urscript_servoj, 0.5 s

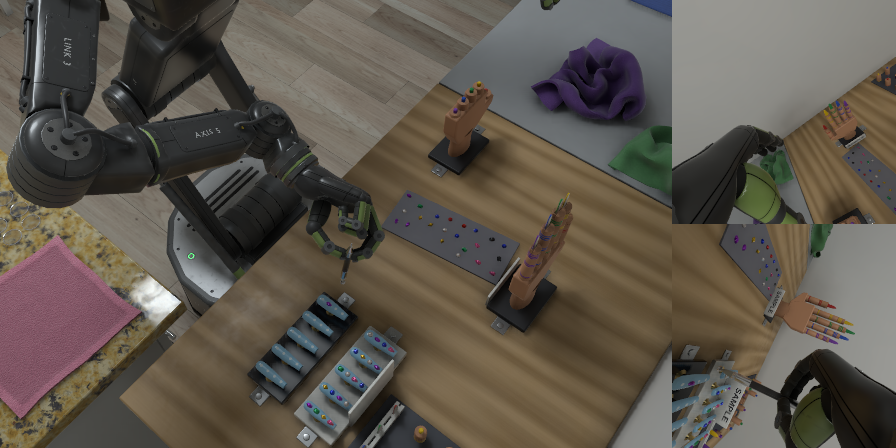R joints 82 47 -120 120 -6 -76 34, 517 -232 930, 65 -64 -41, 67 74 -11, 1, tips 18 39 107, 18 56 110, 4 55 115, -10 43 56, -22 42 51. L joints 103 30 -73 98 70 -97 64, 522 95 1201, 0 0 -100, -100 0 0, 96, tips 15 12 123, 21 -106 124, 4 -106 125, -13 -107 122, -28 -104 102. Torso joints 460. Base. Camera 834 -586 1757, -38 40 -84, 77 64 -4
servoj([1.4353, 0.8163, -2.0909, 2.1010, -0.0990, -1.3247, 0.5889]) # right
rq_move(252) # right
set_thumb([0.018, 0.039, 0.107]) # right
set_index([0.018, 0.056, 0.110]) # right
set_middle([0.004, 0.055, 0.115]) # right
set_ring([-0.010, 0.043, 0.056]) # right
set_little([-0.022, 0.042, 0.051]) # right
servoj([1.7975, 0.5312, -1.2736, 1.7184, 1.2245, -1.6930, 1.1129]) # left
rq_move(0) # left
set_thumb([0.015, 0.012, 0.123]) # left
set_index([0.021, -0.106, 0.124]) # left
set_middle([0.004, -0.106, 0.125]) # left
set_ring([-0.013, -0.107, 0.122]) # left
set_little([-0.028, -0.104, 0.102]) # left
set_torso([0.460])
set_base([0.000, 0.000, 0.0000])

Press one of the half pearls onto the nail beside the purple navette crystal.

servoj([1.4007, 0.8974, -2.1351, 2.1111, -0.1883, -1.3115, 0.6332]) # right
rq_move(254) # right
set_thumb([0.020, 0.056, 0.094]) # right
set_index([0.024, 0.034, 0.093]) # right
set_middle([0.005, 0.050, 0.112]) # right
set_little([-0.021, 0.042, 0.051]) # right
servoj([1.7967, 0.5308, -1.2746, 1.7177, 1.2232, -1.6920, 1.1125]) # left
